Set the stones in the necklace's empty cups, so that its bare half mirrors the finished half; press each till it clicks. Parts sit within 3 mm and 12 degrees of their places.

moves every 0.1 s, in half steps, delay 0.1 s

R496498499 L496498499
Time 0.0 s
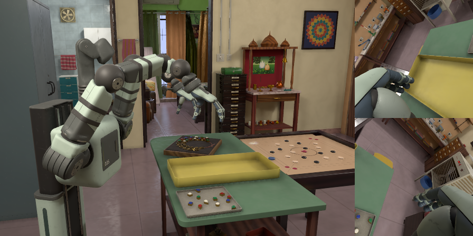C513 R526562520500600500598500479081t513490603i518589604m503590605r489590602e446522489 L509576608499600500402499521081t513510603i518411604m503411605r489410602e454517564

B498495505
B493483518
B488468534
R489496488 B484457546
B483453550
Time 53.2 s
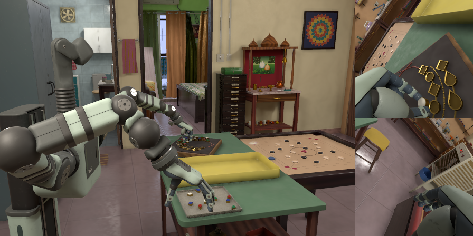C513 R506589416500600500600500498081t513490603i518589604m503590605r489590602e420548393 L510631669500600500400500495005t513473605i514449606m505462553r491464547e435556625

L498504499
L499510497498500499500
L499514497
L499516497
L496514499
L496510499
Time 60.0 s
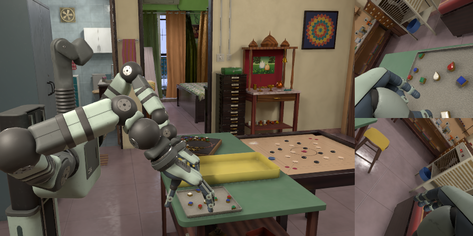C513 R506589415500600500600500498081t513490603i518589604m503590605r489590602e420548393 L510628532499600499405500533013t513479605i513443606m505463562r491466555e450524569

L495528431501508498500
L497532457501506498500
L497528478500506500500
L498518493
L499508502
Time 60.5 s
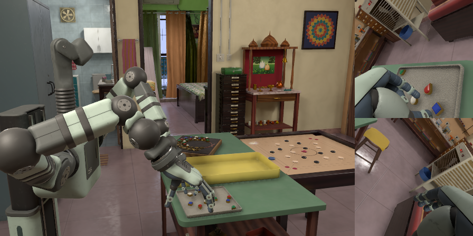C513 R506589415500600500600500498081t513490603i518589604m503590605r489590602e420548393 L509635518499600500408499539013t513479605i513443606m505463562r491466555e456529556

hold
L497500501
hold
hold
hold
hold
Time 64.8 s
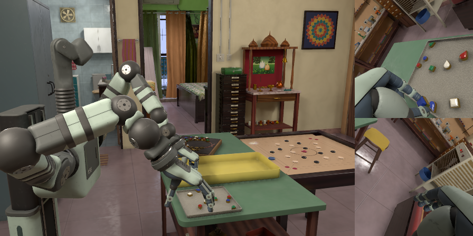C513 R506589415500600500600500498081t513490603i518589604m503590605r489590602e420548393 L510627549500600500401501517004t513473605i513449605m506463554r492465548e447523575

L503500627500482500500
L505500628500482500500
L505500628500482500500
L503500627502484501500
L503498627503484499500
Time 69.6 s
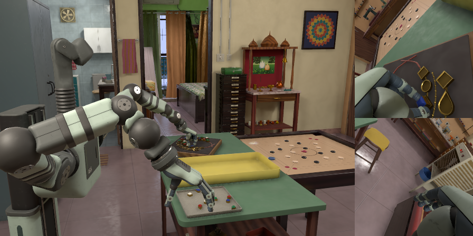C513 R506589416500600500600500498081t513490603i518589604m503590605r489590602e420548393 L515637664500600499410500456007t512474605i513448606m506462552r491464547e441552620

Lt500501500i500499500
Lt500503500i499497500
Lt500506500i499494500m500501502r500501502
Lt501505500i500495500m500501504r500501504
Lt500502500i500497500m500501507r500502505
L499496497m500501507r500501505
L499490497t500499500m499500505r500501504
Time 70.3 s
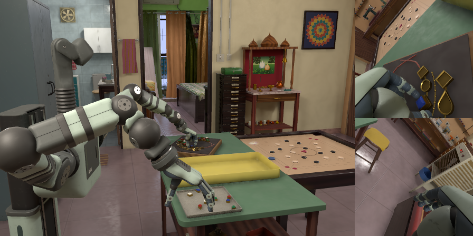C513 R506589416500600500600500498081t513490603i518589604m503590605r489590602e420548393 L515637664500600499410500456014t513480605i513442606m506463557r492466552e441552620

L498484499i500501500m499500504r500500503
L499480502498500499500
L503480503496500499500
L511486506493500496500
L516492509491500495500
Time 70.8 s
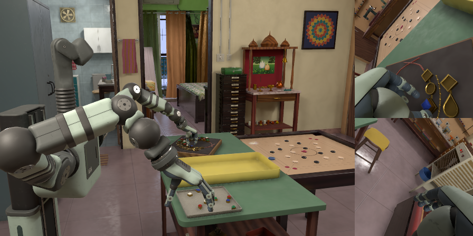C513 R506589416500600500600500498081t513490603i518589604m503590605r489590602e420548393 L516633665501600497410500456013t513479605i513443606m505464562r492466555e440552620

L516498509
L511502506
L504506501
L500508500
L498510499
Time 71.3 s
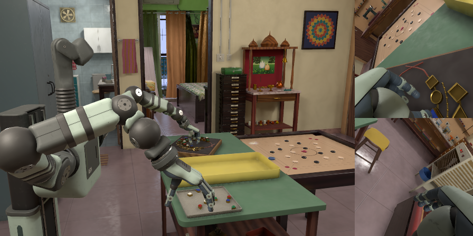C513 R506589416500600500600500498081t513490603i518589604m503590605r489590602e420548393 L519634666503600494410500456013t513479605i513443606m505464562r492466555e442555621

L496516499498500499500
L496520499
L496526501
L497526501
hold
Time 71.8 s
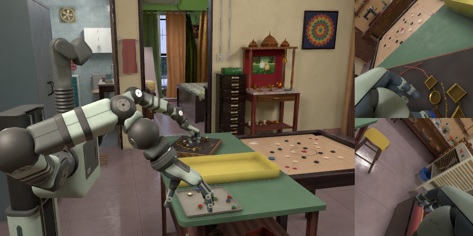C513 R506589415500600500600500498081t513490603i518589604m503590605r489590602e421548393 L520634666504600494410500456013t512479604i513443606m505464562r492466555e443557621

Lt502499500
hold
L496520501500500500500
L497498495500502500500t503498501
L499474483500508500500
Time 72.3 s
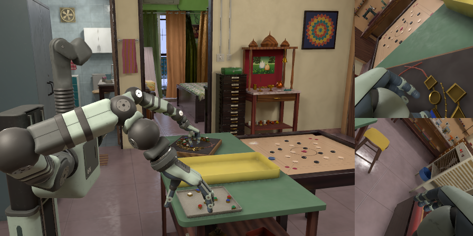C513 R506589415500600500600500498081t513490603i518589604m503590605r489590602e421548393 L519634666503600493410499456013t511479604i513443606m505464562r492466555e443557621

L507462460503516499500
L509464434503526497500t499500500
L516474406503534499500
L521484389502538501500
L524492380502540501500e509476478
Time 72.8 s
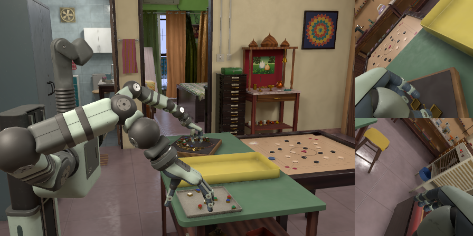C513 R506589415500600500600500498081t513490603i518589604m503590605r489590602e420548393 L524627646501600494402500481012t513478605i513443606m505464562r492466555e442547616

L524496380500542500500
L524496380501542498500
L523498379501542498500
L523498379502542501500
L522498381502540501500
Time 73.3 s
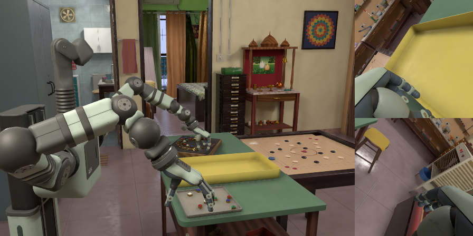C513 R506589416500600500600500498081t513490603i518589604m503590605r489590602e420548393 L530627614499600496402500520012t513478605i513443606m505464562r492466555e447542609

L523498379503540499500
L522498381501542498500
L522498381500542500500
L524498382501540498500
L524498382501542498500
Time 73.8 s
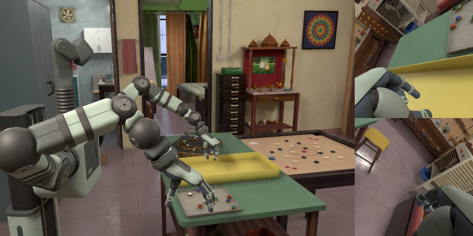C513 R506589415500600500600500498081t513490603i518589604m503590605r489590602e420548393 L537627582499600497416500555012t513478605i513443606m505464562r492466555e457542597

L524498382501542498500
L522498381503540499500
L522498381503540499500
L522502381501542498500
L521508385501542498500
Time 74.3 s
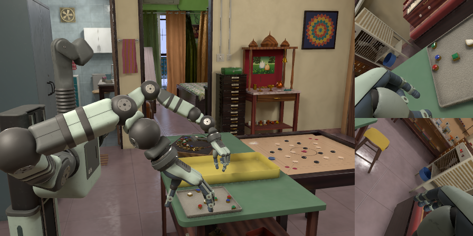C513 R506589415500600500600500498081t513490603i518589604m503590605r489590602e420548393 L544627549499600499444500583012t513478605i513443606m505464562r492466555e469547582

L518516401501540498500
L513524420501540498500
L509530446499534497500
L506532468499526497500
L502524488501516498500
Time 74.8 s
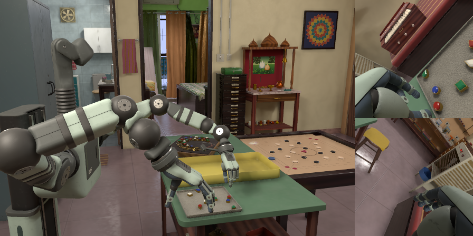C513 R506589415500600500600500498081t513490603i518589604m503590605r489590602e420548393 L548634530500600500473500596012t513478605i513443606m505464562r492466555e478562571

L499512497501510498500
L496504501
hold
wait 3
L499498504
L498498506
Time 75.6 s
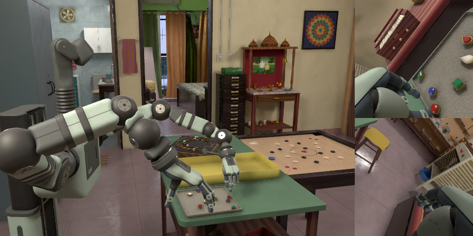C513 R506589415500600500600500498081t513490603i518589604m503590605r489590602e420548393 L548636529500600500478500597012t513478605i513443606m505464562r492466555e479565571

hold
hold
hold
L497508501
L498518499
L498524499
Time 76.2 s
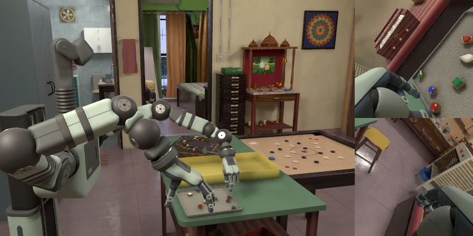C513 R506589415500600500600500498081t513490603i518589604m503590605r489590602e420548393 L548636530500600500478500597012t513478605i513443606m505464562r492466555e479565571

L498526499
L498526499
L498520499
L497514501
L497510501
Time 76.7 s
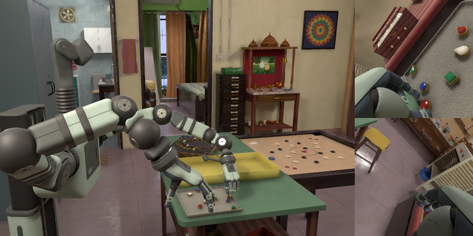C513 R506589415500600500600500498081t513490603i518589604m503590605r489590602e420548393 L548643529500600500478500597012t513478605i513443606m505464562r492466555e480569570

hold
L497502501
hold
hold
hold
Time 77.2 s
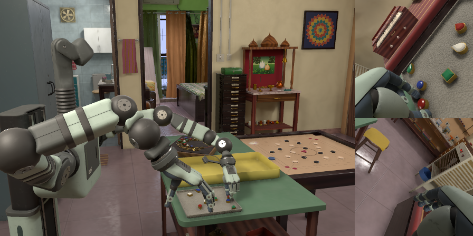C513 R506589415500600500600500498081t513490603i518589604m503590605r489590602e420548393 L548645529500600500478500597012t513478605i513443606m505464562r492466555e481571570

Lt500496500i500504500
Lt500494500i500506500
Li500506500
L497500501t500494500i501507500
Lt500498499i500503499
Lt500494498i501507498m500500499r500500499
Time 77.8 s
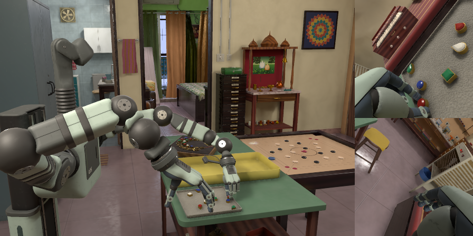C513 R506589415500600500600500498081t513490603i518589604m503590605r489590602e420548393 L548645529500600500478500597005t513474605i513448606m505464562r492466555e481571570

Lt501490496i502509496m500500497r500500497
Lt501490497
L497494503500498500500t501490497i501509497
L495486503500494500500m500500497r500500498
L496472505500488500500r500500498
L496454511498480499500
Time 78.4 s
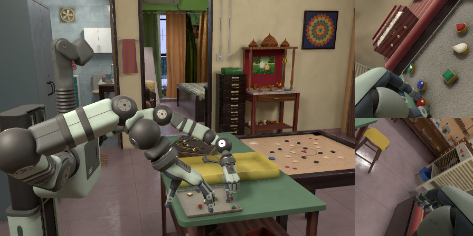C513 R506589415500600500600500498081t513490603i518589604m503590605r489590602e420548393 L548643529500600500475500597004t513473604i513449605m505463559r492466552e480567570

L492440531498470499500m500500497r500500498
L485432558500462500500
L481440584499458502500
L477458608499458502500m500500498r500499498e454444563
L475478622500458500500e453458567
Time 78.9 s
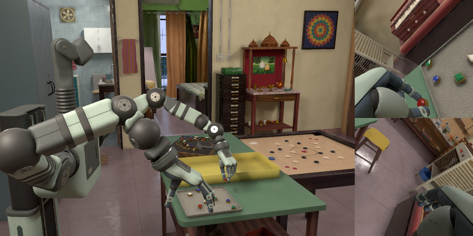C513 R506589415500600500600500498081t513490603i518589604m503590605r489590602e420548393 L545629544500600500446500584004t513473604i513449605m505463555r492466549e470548581

L473492628500458500500e455468561
L474496626500458500500m500499498r500499499
L474498626500460500500
L474500626500460500500
L474500626500458500500
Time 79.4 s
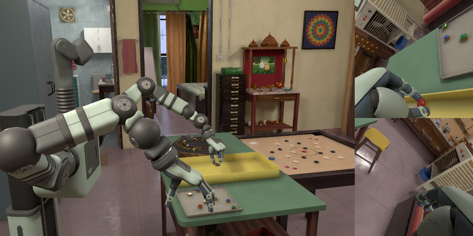C513 R506589415500600500600500498081t513490603i518589604m503590605r489590602e420548393 L539627577500600500418500557005t513473604i513449605m505462553r492464547e457541596

L474500626500458500500
L474500626499458502500
L474498626499458502500
L474498626500458500500
L474500626500458500500
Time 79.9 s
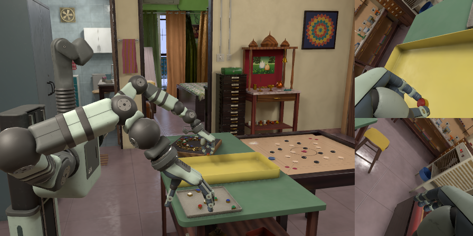C513 R506589415500600500600500498081t513490603i518589604m503590605r489590602e420548393 L533627608500600499403500525005t513473604i513449605m505462552r492464547e449541605

L474500626502458501500
L474500624502458501500
L474500624500458500500
L475502616500458500500
L476504599500458500500
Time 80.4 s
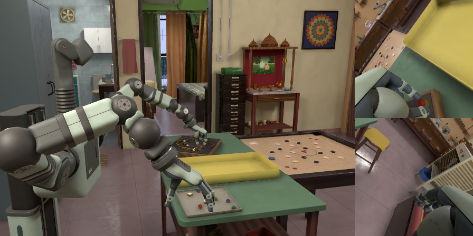C513 R506589415500600500600500498081t513490603i518589604m503590605r489590602e420548393 L526627642500600499401500486005t513473604i513449605m505462552r492464547e444545613

L483506579502462501500
L487510559502470501500
L490510537501478498500
L494508519501486498500
L498504506
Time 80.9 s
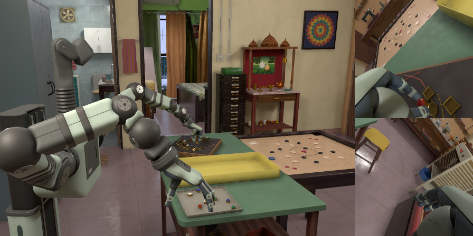C513 R506589416500600500600500498081t513490603i518589604m503590605r489590602e420548393 L522630662500600499410499456005t513473604i513449605m505462552r492464547e445551617

L498502499502498501500
hold
L498498499500500500500
hold
hold
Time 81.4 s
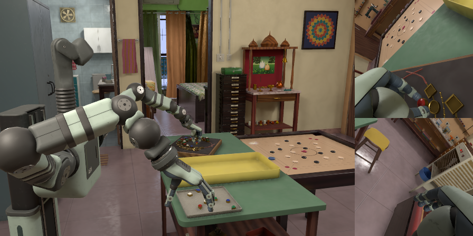C513 R506589416500600500600500498081t513490603i518589604m503590605r489590602e420548393 L522631663500600500412500453005t513473604i513449605m505462552r492464547e445551617

L499502497
L497508497
L497514497
L498516499
L498514499
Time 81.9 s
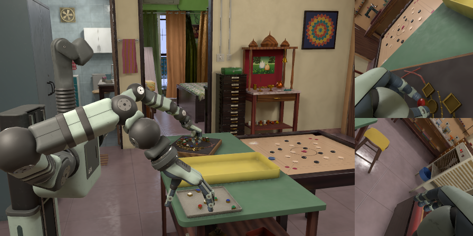C513 R506589416500600500600500498081t513490603i518589604m503590605r489590602e420548393 L522633662500600500411500454005t513473604i513449605m505462552r492464547e446553617

L498510499
L498506499
L498504499
L496504499
L496504499
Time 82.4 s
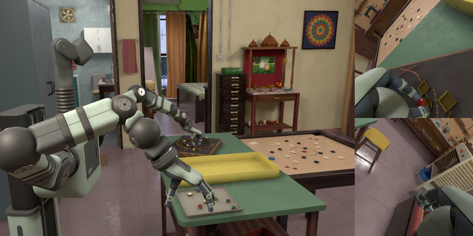C513 R506589416500600500600500498081t513490603i518589604m503590605r489590602e420548393 L522636662500600500411500453005t513473604i513449605m505462552r492464547e446554617

L498502499
hold
L498500499
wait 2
Lt501495499i501505499
Lt500501500i500501500
Li500499500
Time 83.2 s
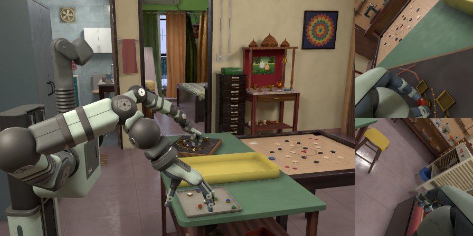C513 R506589415500600500600500498081t513490603i518589604m503590605r489590602e420548393 L522636662500600500411500453005t513473604i513448605m505462552r492464547e447554617

Lt500501500
Lt500501500i500499500
Li500499500
Lt500504500i500495500
hold
Lt500503500i499494500
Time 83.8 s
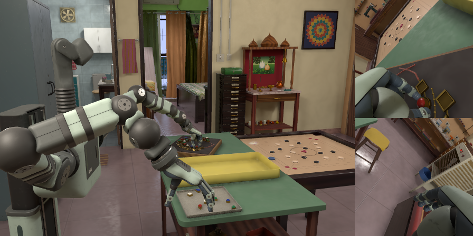C513 R506589416500600500600500498081t513490603i518589604m503590605r489590602e420548393 L522637662500600500411500453010t513477605i513446605m505462552r492464547e447554618

Li499495500
L500494500i499495500
L500488500i499495500
L499484502498500499500m500500501r500500501
L499482502i500501500m500501505r500501504
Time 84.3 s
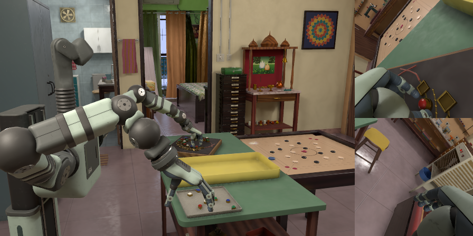C513 R506589416500600500600500498081t513490603i518589604m503590605r489590602e420548393 L522636662500600500411500453014t513478605i512441605m505462552r492464547e447554617

L505484504495500496500r500502505
L514488509491500495500m500500505r500502506
L517496512491500495500m500499504
L514502509r500500503
L507504504i500501500m500500502
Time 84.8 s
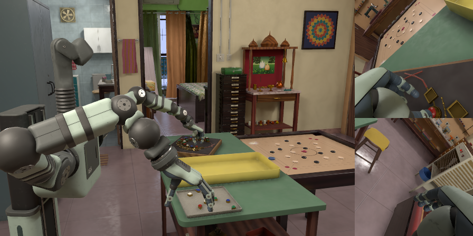C513 R506589416500600500600500498081t513490603i518589604m503590605r489590602e420548393 L526633664503600494412500453014t513479605i512441605m505463559r492467554e447557619

L502506501m500500502
L498508499
L496512499
L496518499m500500501
L496524499
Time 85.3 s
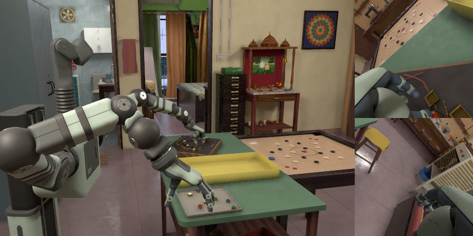C513 R506589415500600500600500498081t513490603i518589604m503590605r489590602e421548393 L526634665504600494411500453013t513478604i512442605m505463561r492466555e448559619

L496526501m500500501
hold
L497524501m500500501
Lt501502501
hold
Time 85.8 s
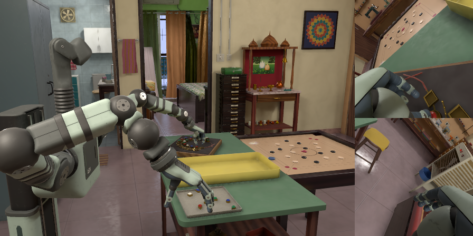C513 R506589415500600500600500498081t513490603i518589604m503590605r489590602e421548393 L527634664504600494411500453013t511478604i512442605m505463562r492466555e449560619

L494510498t502501501
L495486490
L499468472500502500500
L500460448501504498500
L501468418503506499500e485452480
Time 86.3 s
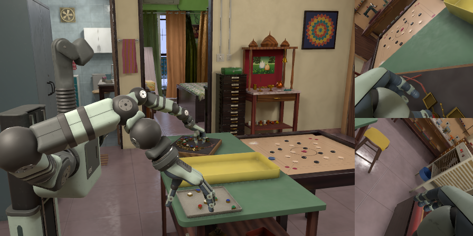C513 R507589416500600500600500498081t513490603i518589604m503590605r489590602e420548393 L527631661503600493411499454014t513479605i512442605m505463562r492466555e447552617

L503480394502508501500t499499499e490450474
L505488382500508500500
L506494378500508500500
L506498378502508501500
L506498378502508501500
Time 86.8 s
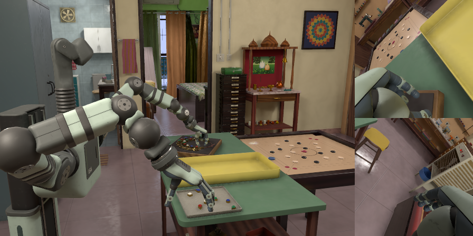C513 R506589415500600500600500498081t513490603i518589604m503590605r489590602e420548393 L528627635503600495408500460013t512478604i512442605m505463562r492466555e445542610

L506498378499508502500
L504498377499508502500
L504500377500508500500
L506500380502508501500
L506498380502510501500
